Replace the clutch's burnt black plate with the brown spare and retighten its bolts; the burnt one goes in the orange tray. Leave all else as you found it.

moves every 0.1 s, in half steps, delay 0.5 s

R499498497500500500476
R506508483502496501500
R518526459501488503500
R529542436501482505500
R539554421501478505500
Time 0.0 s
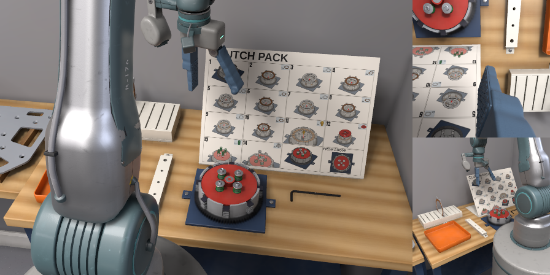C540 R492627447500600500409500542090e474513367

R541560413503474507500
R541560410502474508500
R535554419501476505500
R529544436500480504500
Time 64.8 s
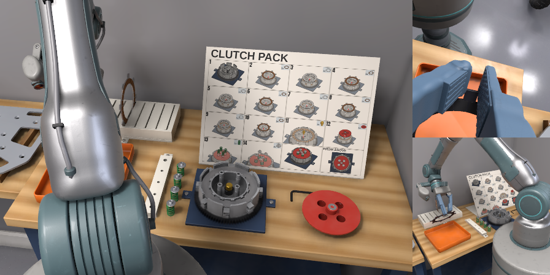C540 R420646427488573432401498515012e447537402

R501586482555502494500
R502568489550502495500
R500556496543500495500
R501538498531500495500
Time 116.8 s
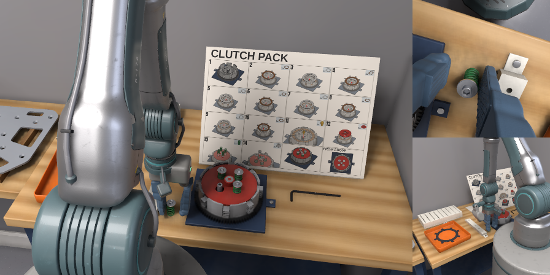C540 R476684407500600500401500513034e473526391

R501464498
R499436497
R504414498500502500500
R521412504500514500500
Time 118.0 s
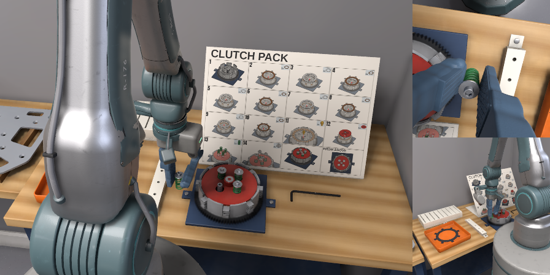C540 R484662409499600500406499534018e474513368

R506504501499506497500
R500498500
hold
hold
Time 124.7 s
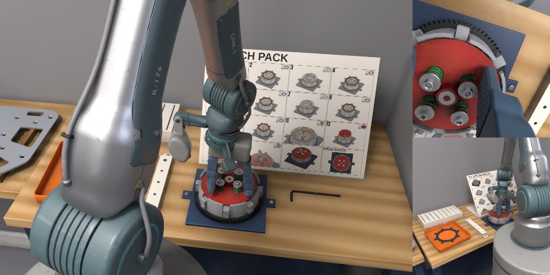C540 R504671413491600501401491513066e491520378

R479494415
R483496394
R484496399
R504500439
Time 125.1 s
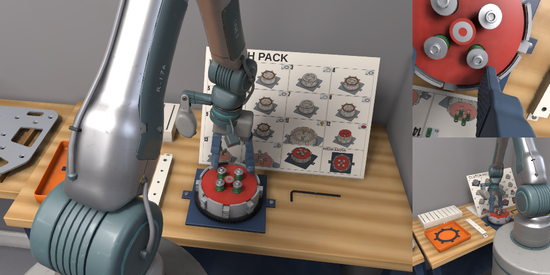C540 R505671431491600500401491513066e491525386

R522504490
R529504548
R521502581
R522500602
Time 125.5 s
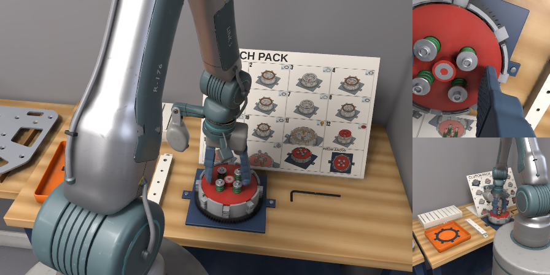C540 R502671417491600502401491512069e489520379

R518498597
R495498558
R470498507
R461496448
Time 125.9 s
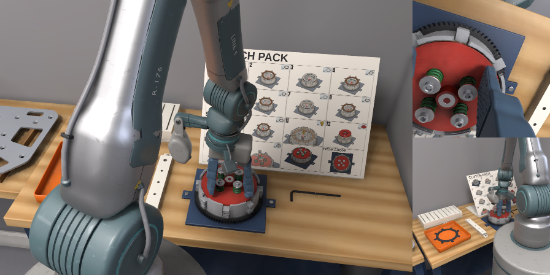C540 R504671413490599501401490512066e491521378

R475494414
R477494390
R480494399
R503494437
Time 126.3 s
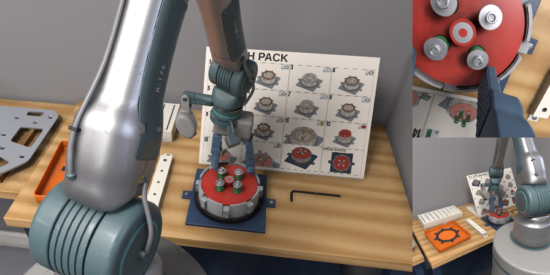C540 R505671431491600501401491513066e491526386

R529496487497504498504
R535498547498500499510
R525502583
R521500604
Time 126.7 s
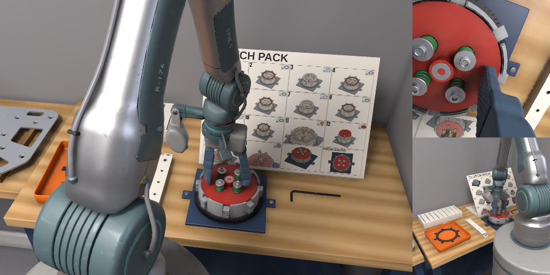C540 R501672418491600503401490511072e489521380

R518500597501500498493
R494498557
R471498506
R461496448
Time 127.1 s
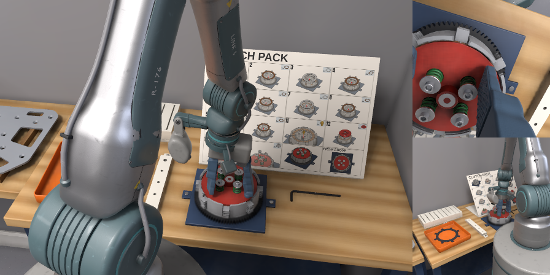C540 R504671413490600501401490513065e491521378

R475494414
R477494390
R481494397
R505496438
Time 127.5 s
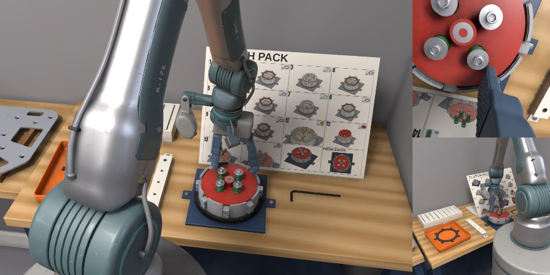C540 R505672431491600500401491513075e491526386

R528496489497504498504
R535500547498500499510
R525502583
R521500604
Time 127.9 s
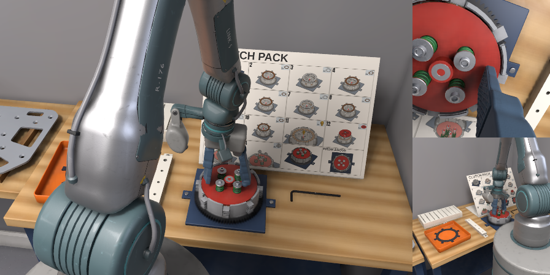C540 R501672418491600502401490511071e489521380

R518500597
R494498557502502497490
R470498507
R463496449503500499500
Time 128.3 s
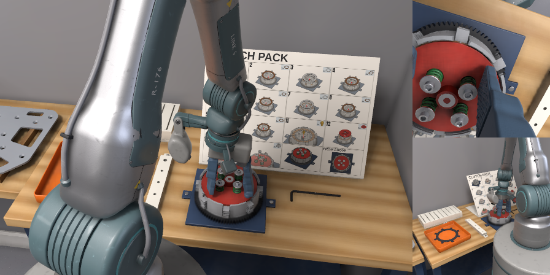C540 R504671413490600501401490512065e491521378

R475496414
R477496390
R480496399
R504498439
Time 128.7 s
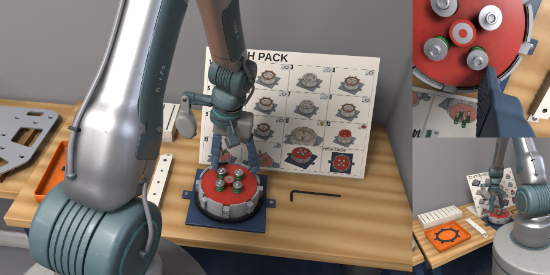C540 R505672431491600500401491513076e491526386

R528500489497502501504
R535502547497500501510
R525500583
R522500602
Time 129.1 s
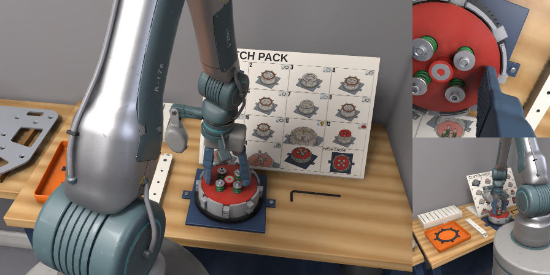C540 R501671417492600502401491512072e489521380

R519498596501500498490
R495498558
R470498507
R461496448
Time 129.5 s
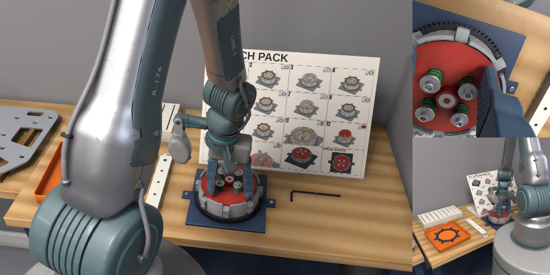C540 R504671413490600501401490512066e491521378

R473494413
R477494390
R481494400
R504496439498504499500
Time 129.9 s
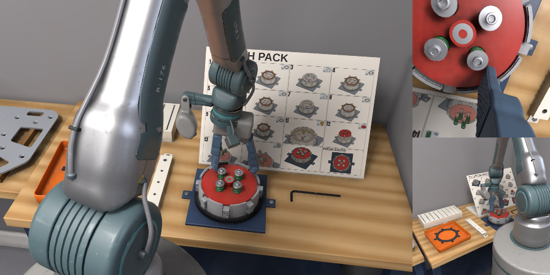C540 R505672431491600500401491513068e491526387

R528496489498504499505
R533498546
R524502580
R522502602
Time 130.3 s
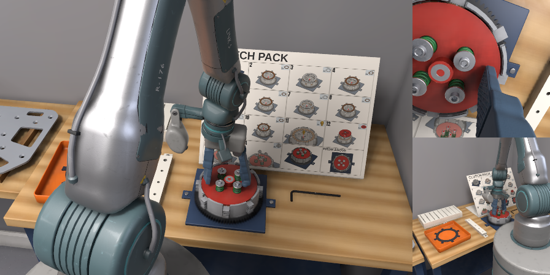C540 R501672417491600502401491511072e489521380

R518500597
R494498560
R470498507
R461496448
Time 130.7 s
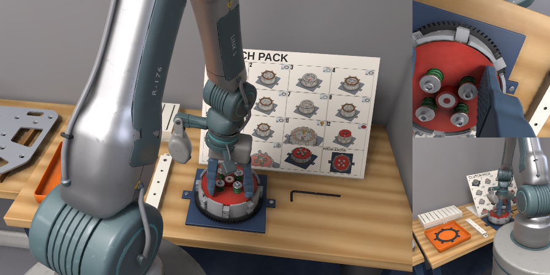C540 R504671413490600501401490513066e491521378

R475494414
R477494390
R480494399
R495496439
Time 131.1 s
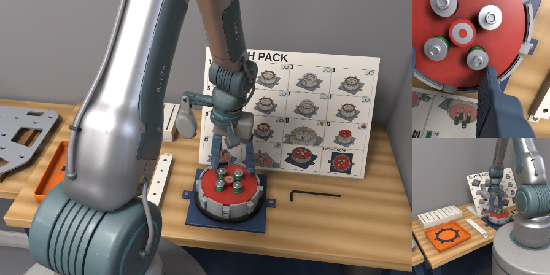C540 R505672431491600500401491513066e491526386

R511496481498502499504
R516498508
R509500505497500501510
hold
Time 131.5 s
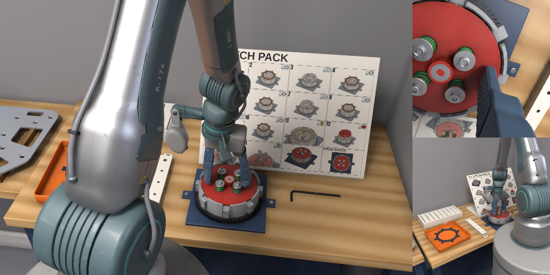C540 R501672418491600502401491512072e489521380

hold
R499498497501500498490
hold
hold
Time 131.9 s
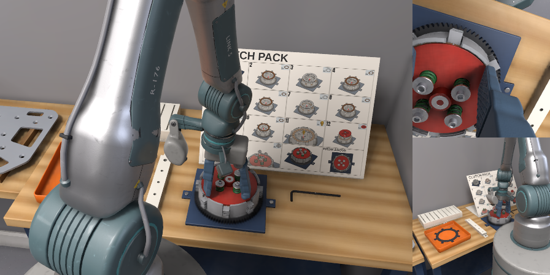C540 R502672411491600502401491513066e490520377

hold
R508498498
R514498504
R517500538
